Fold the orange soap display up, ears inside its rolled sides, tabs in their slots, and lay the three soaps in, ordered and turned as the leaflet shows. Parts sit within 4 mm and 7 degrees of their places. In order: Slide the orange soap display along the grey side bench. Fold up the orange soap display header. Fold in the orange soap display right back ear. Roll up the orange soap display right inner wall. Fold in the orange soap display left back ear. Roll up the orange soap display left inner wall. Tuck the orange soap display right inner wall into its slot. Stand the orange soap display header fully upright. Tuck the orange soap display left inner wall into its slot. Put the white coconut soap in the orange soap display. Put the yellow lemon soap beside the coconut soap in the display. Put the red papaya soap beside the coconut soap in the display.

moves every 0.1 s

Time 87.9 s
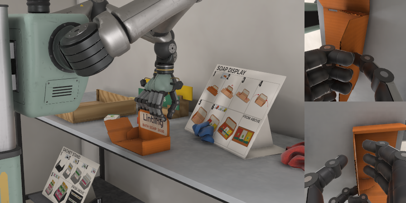C511 R511585619500600500420500440023t500479645i523520646m500520647r477519646e528480553 L498592640473594478573535558000t500500645i523489608m500489608r477489608e447495667

Lr500501500
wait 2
R500503500t500504500i500497500m500496500r500497500
R499505500t500505500i500496500m500495500r500495500
R499506500t500505500i500496500m500494500
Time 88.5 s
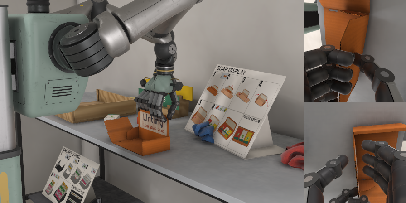C511 R511587619500600500420500440019t500481645i523518646m500517647r477518646e528481554 L498592640473594478573535558000t500500645i523489608m500489608r477489608e447495666

R499506500t500505500i500496500m500494500r500495500
R500505499t500505500i500496500m500494500r500495500
R500503499t500505500i500496500m500494500r500495500 Lm500501501
R499502499t500505500i500496500m500494500r500495500 Lr500501501
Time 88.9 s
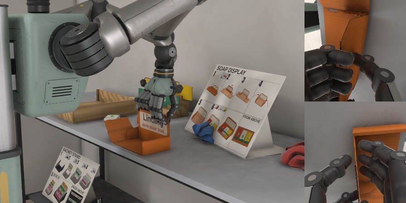C511 R511589619500600500420500440007t500486645i523513646m500511647r477512647e529482554 L498592640473594478573535558000t500500645i523489608m500489608r477489608e447495666

R499502500t500505500i500496500m500494500r500495500
Rt500505500i500496500m500495500r500495500
R500501500t500505500i500495500m500498499r500495500 L498502500
Rt500500499i500495500m500499499 L497492504
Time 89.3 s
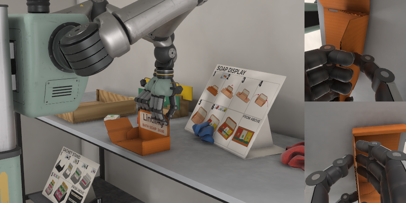C511 R511589619500600500420500440000t500491645i523509646m500507648r477508647e529483554 L498592640473594478573535558000t500500645i523489608m500489608r477489608e447495666

R499501499t500499500i500495500r500500499 L496480509501501500500e495483496
R499501499t500508497i500498499m500494498r500496498 L495470511t500498500e491473494
Rt500521490i500493496m500489496r500490495 L492469511501498499500t500500501i500500499m500499499r500499499e487473497
Rt500531481i500488493m500483492r500484493 L487472513503491497500
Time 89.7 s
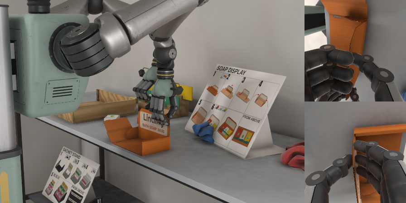C511 R511590619500600500420500440000t500491645i523507646m500506647r477506646e529483554 L496582645474594479573533559000t500499645i523489609m500490609r477490609e442486666

Rt500532479i500485492m500481491r500483492 L483476515504485495500t500501500
Rm500481490 L487485510503489496500
Rt500530480
L500499499
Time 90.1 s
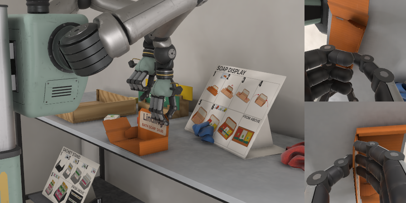C511 R511590619500600500420500440000t500492645i523506646m500506647r477506646e529483554 L491575649482596480566527570000t500500645i523489608m500489608r477489608e432482672

hold
hold
hold
R498499499 L497500500
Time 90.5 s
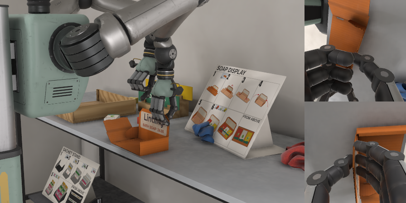C511 R511590619499600500420500440000t500492645i523506646m500506647r477505646e529483554 L492575649481596480566527570000t500500645i523489608m500489608r477489608e432482672

R498499499 L497499500
hold
hold
hold
Lt500504502i500499504m500499504r500499504
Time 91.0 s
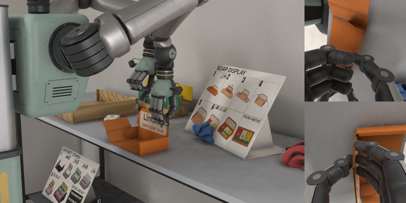C511 R511590619499600500420500440000t500492645i523506646m500506647r477505646e529483554 L491575649481596480566527570000t500500645i523489608m500489608r477489608e432482672

Lt500522507i500490521m500491521r500491521
Lt500545508i500466537m500467537r500467537
Lt500559503i500450535m500450535r500450535
Lt500555497i500447519m500446519r500446519
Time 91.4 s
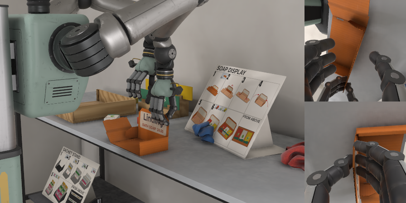C511 R511590619499600500420500440000t500492645i523506646m500506647r477505646e529483554 L491575649481596480566527570072t500542653i523452647m500452647r477452647e432482672

Lt500538494
Lt500526492
Li500494499
Rt500529480m500482490 Lm500499499
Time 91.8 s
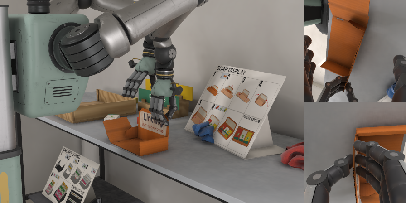C511 R511590619499600500420500440000t500492645i523506646m500506647r477505646e529483554 L491575649481596480566527570126t500572647i523427647m500427647r477427647e432482672

R501499500500499500500m500481490r500485493
R503499503500498500500
R505500505500498499500 Lm500499500
R505500505500498499500
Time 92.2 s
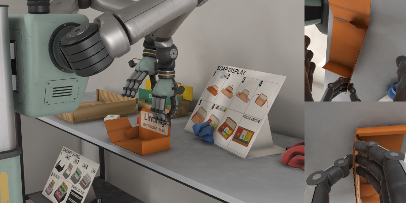C511 R513590620500600500421500438000t500492644i523506646m500506646r477506646e528483555 L491575649481596480566527570126t500575645i523426647m500426646r477426647e432482672

R504500503
R501501501
R500502500
R499503499
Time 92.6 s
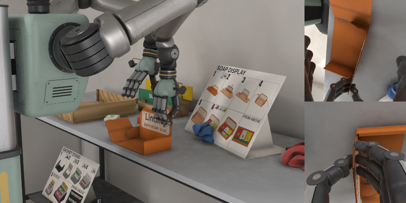C511 R514590621500600500422500438000t500492644i523506646m500506646r477506646e528483556 L491575649481596480566527570126t500576645i523426647m500426647r477426647e432482672

hold
R497503498
R496503497
R496503497
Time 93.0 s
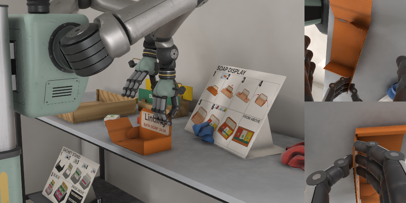C511 R513590621500600500422500438000t500492644i523506646m500506646r477505646e528483556 L491575649481596480566527570126t500576645i523426647m500426647r477426647e432482672

R496503497
R496503497
hold
hold
hold
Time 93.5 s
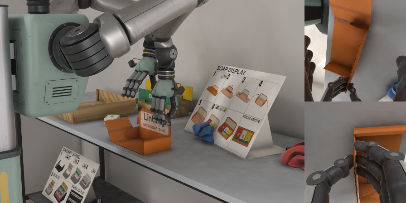C511 R512590620500600500422500438000t500493644i523506646m500506646r477506646e529483555 L491575649481596480566527570126t500576645i523426647m500426647r477426647e432482672

L490500506501488500500t500496500i500504500m500504500r500503500
Rt500529481m500480490 L480501513502477499500t500493500i500507500m500507500r500507500
L475501516502473499500t500490500i500510500m500510500r500510500
L476500515502473499500t500489499i500510499m500510499r500510499
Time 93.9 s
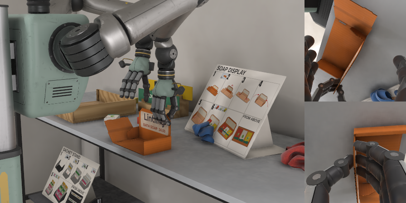C511 R512590620500600500422500438000t500493644i523506646m500506646r477506646e529483555 L484575654488597478544525586119t500569645i523433647m500433647r477433647e421485681

L478501514502473499500t500490499i500510499m500511499r500510499
L478502513503472499500t500492500i500510500m500511500r500510500
L477503511503472500500t500494500i500510500m500511500r500511500e465509514
L476506510503472500500t500494500i500511500m500511500r500511500e466509512
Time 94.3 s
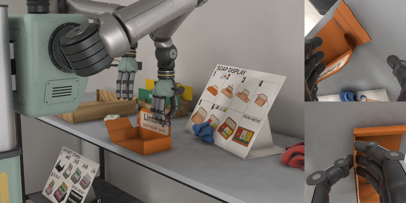C511 R512590620500600500422500438000t500493644i523506646m500506646r477506646e529483555 L475576660498598479504521598096t500560645i523445647m500446647r477445647e404489689

L476509508503472500500t500494500i500511500m500512500r500511500e468511510
L476511505502472501500t500492500i500511500m500512500r500511500e472513508
L476512504503472501500t500491500i500511500m500512500r500512500e475513506
L478514504503473501500t500491500i500512500m500512500r500512500e477512505
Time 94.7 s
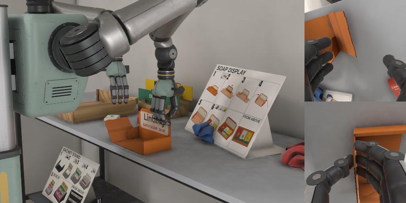C511 R512590620500600500422500438000t500493644i523506646m500506646r477506646e529483555 L466581663505598483468518593079t500554645i523456647m500458647r477457647e390495693

L481519503502476501500t500490500i500512500m500512500r500512500
L485524501502482501500t500490500i500512500m500512500r500512500
L491531500501491501500t500490500i500512500m500511500r500512500
L499533498500498500500t500490500i500505500m500505500r500505500
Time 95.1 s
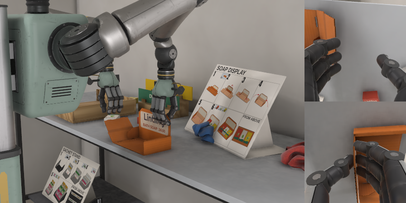C511 R512590620500600500422500438000t500493644i523506646m500506646r477506646e529483555 L458590665508599489440514579055t500544645i523469647m500471647r477470647e384501695

Rm500479489 L507528490497500497500t500489500i500506500m500504500r500505500
L513518482494500495500t500488500m500502500
L515502477493500495500t500488500e506504501
L516489477495500497500t500496499i500502500m500503500r500501500e511495499
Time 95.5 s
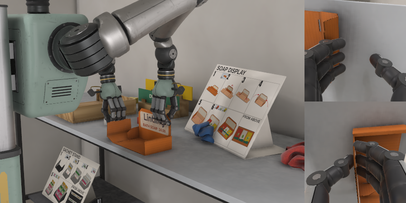C511 R512590620500600500422500438000t500493644i523506646m500506646r477506646e529483555 L463600659514597482440523577037t500531645i523477647m500476647r477478646e387506696

L518486476499500499500t500488496i500507498m500508498r500506498e523491497
L518490475503500501500t500480493i500512497m500512497r500511497e534489495
L518496476504501502500t500483494i500509497m500509497r500508497
L516501479503500502500t500503502i500495501m500495501r500494501
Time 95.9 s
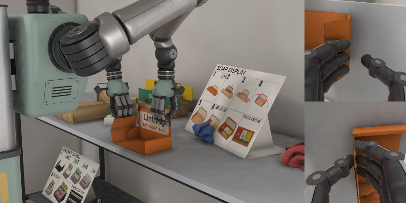C511 R512590620500600500422500438000t500493644i523506646m500506646r477506646e529483555 L471596649513598483440521577011t500515641i523486644m500486644r477486644e399502694

L514505481500500500500r500489503
L511509484497500498500r500487504
L508513487499500499500r500491502
L507515490503500502500r500492502
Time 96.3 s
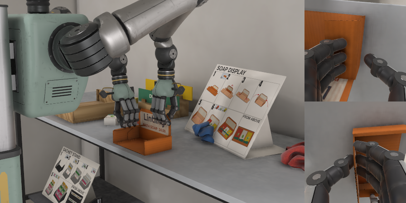C511 R512590620500600500422500438000t500493644i523506646m500506646r477506646e529483555 L476599643514597482440523577027t500523644i523478646m500479646r477478646e408504693

L504516494511500509500
L502515497516500513500r500501500e558488473
L501509498512500509500m500499500r500504499e540491479
Lm500499501
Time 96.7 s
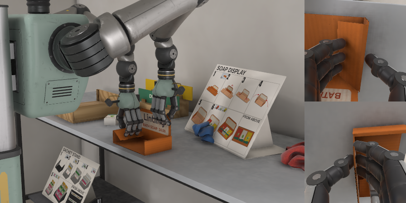C511 R512590620500600501422500437000t500493644i523506646m500506646r477506646e529483555 L477606640500600499439501579029t500525645i523477646m500478646r477474647e427501684

L498499501501500500500
Lr500502500
Lr500501500
hold
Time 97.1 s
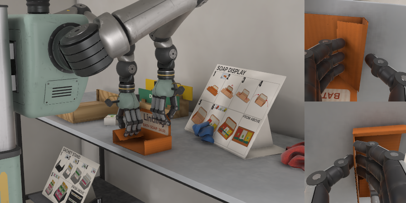C511 R512590620500600500422500438000t500493644i523506646m500506646r477506646e529483555 L477606641500600500439500579031t500525645i523477647m500476647r477476647e427501684

L500500500
L500500500
Lm500501499
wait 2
Rt500529482i500486493m500478488 L500501500t500497500r500504500
L500503501500499500500t500496500m500499500r500505500
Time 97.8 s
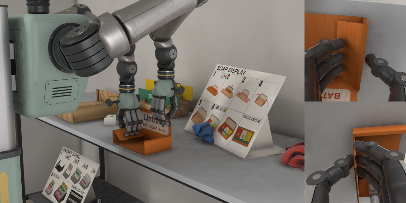C511 R512590620500600500422500438000t500493644i523506646m500506646r477506646e529483555 L477606641500600500439500579030t500525645i523477646m500477646r477476647e427501684

L499503501r500501500
L499503500t500496500
L499502500t500496500
L499502500t500496500r500499500
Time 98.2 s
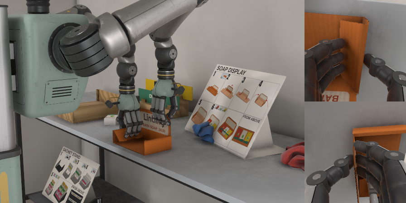C511 R512590620500600500422500438000t500492644i523506646m500506646r477506646e529483555 L477607641500600500438500579026t500520645i523477646m500476646r477478647e427502684

L499502500t500496500
L499502500t500496500
L499501500t500496500
L499501501t500496499i500503500m500502500r500504499
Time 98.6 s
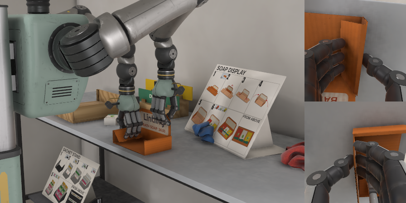C511 R512590620500600500422500438000t500492644i523506646m500506646r477506646e529483555 L477608641500600500438500578023t500517645i523477646m500476646r477477647e427503685

Lt500496498i500503499
L499501500t500495498i500505499m500504500r500506499
L499501500t500495498i500505499m500504499r500506499
L498500501t500495498
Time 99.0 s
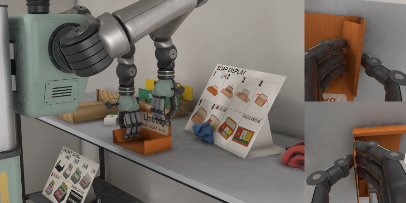C511 R512590620500600500422500438000t500492644i523506646m500506646r477506646e529483555 L477609642500600500438500579017t500514644i523480646m500479646r477480646e427503685

Lt500494498i500504499m500503499r500505499
L499501500t500494498i500504499m500503500r500505499
L499501500t500494498i500504499m500503500r500505499
L499501500t500493498i500505499m500504500r500506499
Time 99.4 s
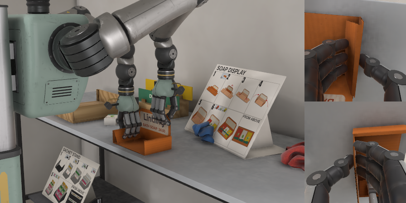C511 R512590620500600500422500438000t500492644i523506646m500506646r477506646e529483555 L476609642500600500438500579012t500511643i523482646m500482646r477482646e426503685

L499502500t500492497m500504499r500506498
L499503500i500506499m500505499r500507498
Lt500491496m500505498
Lt500490496i500507498r500508498
Lt500489496m500506498
Lt500488495i500507498
hold
Lt500487494i500508498m500507498r500509497
hold
Lt500486493i500509497m500508497r500510496
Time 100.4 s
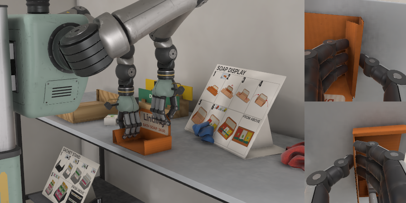C511 R512590620500600500422500438000t500492644i523506646m500506646r477506646e529483556 L476609642500600499438500579010t500511643i523483646m500482645r477483646e426504685

Rt500528482m500477487
Lt500484493i500510497m500509497r500511497
hold
Lt500483492i500510497m500509497r500511497
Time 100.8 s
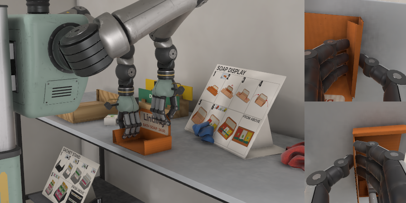C511 R512590620500600500422500438000t500492644i523506646m500505646r477506646e529483556 L476609642500600500438500579008t500510643i523484645m500484645r477484646e426504685

hold
Lt500482491i500510497m500509497r500511496
Lt500483492m500508498r500509497
Lt500483491i500509497
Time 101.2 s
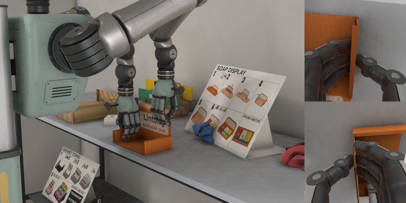C511 R512590620500600500422500438000t500492644i523506646m500505646r477506646e529483555 L476609643500600500438500578001t500506642i523488645m500488644r477488645e426504685

Lt500482490i500510497m500509497r500510496
L501502498t500489495i500506498m500505498r500506498
L501503498t500498499i500501499m500501499r500501499
Lt500501500i500499500m500499500r500499500
Li500499500m500499500
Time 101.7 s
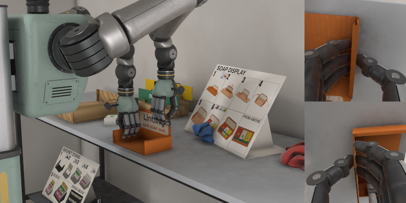C511 R512590620500600500422500438000t500492644i523506646m500505646r477506646e529483555 L476610643500600500438500578003t500508642i523487645m500487644r477487645e426504685

Lt500500499i500499500m500499500r500499500
L500500498t500500499i500498500m500498500r500498500
L500495499t500503499i500496500m500496500r500496500
L500486499t500513501i500491501m500490501r500491501
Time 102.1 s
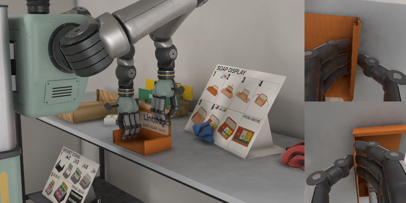C511 R512590620500600500422500438000t500492644i523506646m500505646r477506646e529483555 L476610642500600500438500578006t500510642i523486645m500486644r477486645e426504685

L500480499t500516502m500491502
L499478500t500515502i500494501r500494501
L498479501t500508502
L497482503t500503501i500499501m500500501r500499501
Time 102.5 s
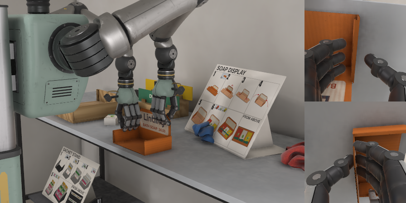C511 R512590620500600500422500438000t500492644i523506646m500505646r477506646e529483555 L476601643500600500438500578030t500525644i523478646m500477646r477478646e423499685

L494487506t500500501
L492495509
L493500509e491498504
L496504505
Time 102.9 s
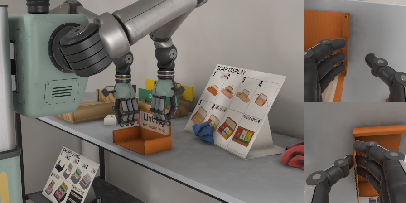C511 R512590620500600500422500438000t500492644i523506646m500505646r477506646e529483555 L473598646500600500438500578030t500525645i523477646m500477647r477477647e419497687

L498507500
L499509499
L500507500
hold
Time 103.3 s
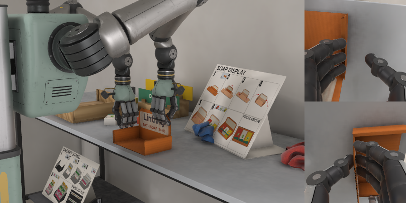C511 R512590620500600500422500438000t500492644i523506646m500505646r477506646e529483556 L473600646500600499438501579029t500525645i523478646m500478646r477478646e419498687

Ri500487494m500477486 Lm500498501r500498501
L499505501i500499501
Li500498501
Rt500518491i500492497m500485493r500491497 L499500501t500503500i500495501m500495501r500494501
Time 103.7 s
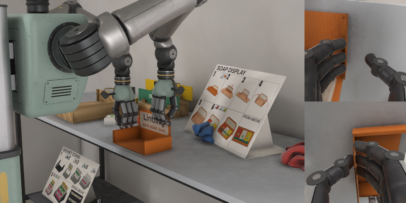C511 R512590620500600500422500438000t500492644i523506646m500505646r477506646e529483556 L473600646501600499438501579029t500525645i523478646m500478646r477478646e418498687

R499502499t500503499i500499500m500497499r500498500 L499487501t500506500i500491501m500490501r500490501
R499501499t500499500i500501500m500501500r500501500 L497473502501501501500t500509499i500487500m500486500r500485500
R498500498 L491466508501504500500t500511500i500488500m500488500e482478499
R498499498t500500499i500501499r500501499 L483469516500508500500t500512500i500489500m500490500r500490500e471472499
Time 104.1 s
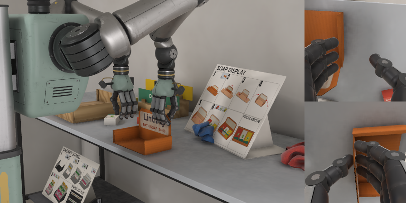C511 R512590620500600500422500438000t500490645i523508646m500507647r477507647e528483556 L470589650500600500442500581051t500533645i523465647m500465647r477464647e414492687

R499498499t500500499i500501500m500501500 L475476524500512500500t500513500i500490500m500491500r500491500e462479502
R499493499t500497500i500504500m500504500r500504500e497495499 L471481530500514500500t500513500i500490500m500490500r500490500e456490506
R499482499t500492500i500508501m500510500r500509500e495488496 L469484532500515500500t500511500i500491500m500491500r500491500e454498507
R499473499t500487500i500511501m500513500r500511501 L469483532500515500500t500508500e456501505
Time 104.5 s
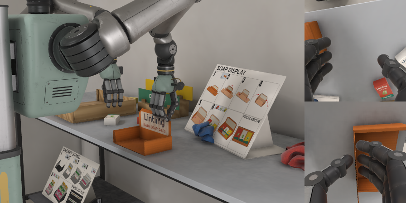C511 R512585620500600500422500438009t500486645i523512646m500513646r477512646e527480554 L458581663501600500460501592074t500546645i523454647m500455647r477454647e394486689

R500469499t500487500i500513500m500513500r500513500 L469483531500515501500e457503504
R501473499t500487500i500513500m500512500r500513500 L469483531500515501500e459501500
R500486499t500488500i500513500m500511500r500513500 L470484531501515501500e462496495
Rt500487500i500513500m500512500r500512500 L475487526501513500500e471497494
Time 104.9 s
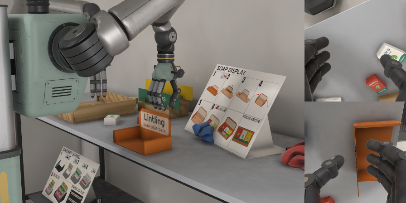C511 R512576620500600500422500438037t500472645i523527647m500527647r477527647e525475551 L444573677500600500482500598079t500549645i523452647m500453647r477453647e374487689

Rt500487500i500513500m500512500r500512500 L487493513500507500500e486501498
Rt500487500i500513500m500512500r500512500
Rt500487500i500513500m500512500r500512500 L501499499501500501500
Rt500490500i500509500m500510500r500510500
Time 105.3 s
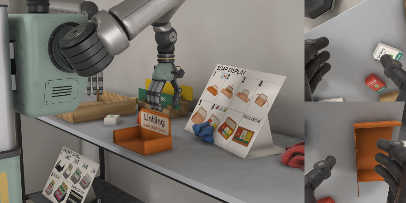C511 R512576620500600500422500438064t500458645i523542647m500540647r477540647e525475551 L442572680500600500486500599079t500549645i523452647m500453647r477452647e370487688

L500499498
hold
L499499498
hold
hold
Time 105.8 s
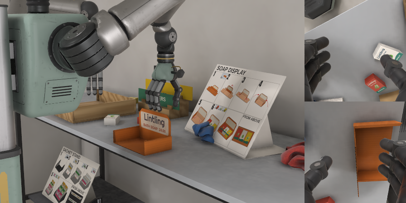C511 R512576620500600500422500438073t500454645i523545647m500545647r477545647e525475552 L442572679500600500486500599079t500549645i523452647m500453647r477452647e370487688

R500499498 L500499498
B500503499
B500510496
B501519493
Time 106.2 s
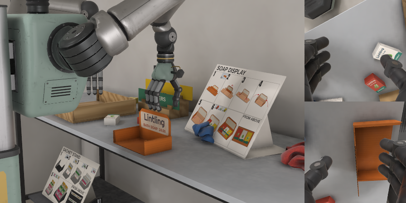C511 R511576621500600500421500438073t500454645i523545647m500545647r477545647e524475552 L442572681500600500487500599079t500549645i523452647m500453647r477452647e370487690

B501527491
B501535488
B502542485
B503548483
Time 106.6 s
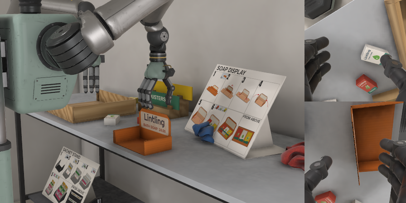C511 R504576630500600500419500441073t500454645i523545647m500545647r477545647e515475560 L437572693500600500490500600079t500549645i523452647m500453647r477452647e366487703

B503554481
B503558480
B503563478
B503565477
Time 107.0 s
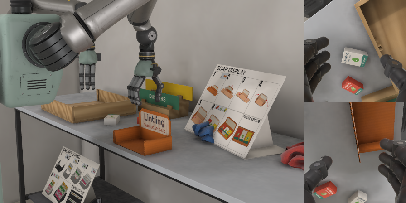C511 R494576646500600500415500447073t500454645i523545647m500545647r477545647e501475574 L431572712500600500497500600079t500549645i523452647m500453647r477452647e361487726

B503565477
B504567476
B504566476
B503564477
